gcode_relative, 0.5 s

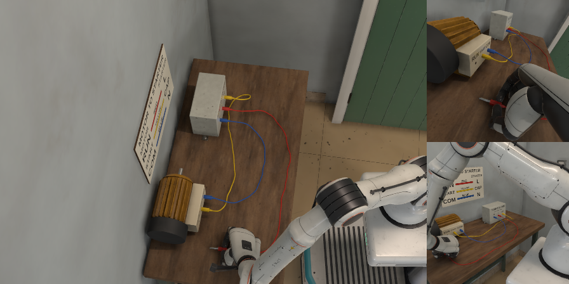R 640 99 -2, 40 -7 -92, -16 -99 0, 0, tips 24 50 154, 26 79 156, 9 62 93, -14 58 83, -30 58 76. Base. Camera 550 620 1848, 6 -45 -89, -100 -2 -6

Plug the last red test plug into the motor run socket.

G91 G1 X2.7 Y-20.4 Z54.5 A-7.9 B-7.4 C0.3 S0.0
M100 (thumb) 0.7 1.7 -0.1
M100 (index) 0.7 -1.2 -1.1
M100 (ring) -0.3 1.7 -1.4
M100 (little) -0.3 0.3 -1.4
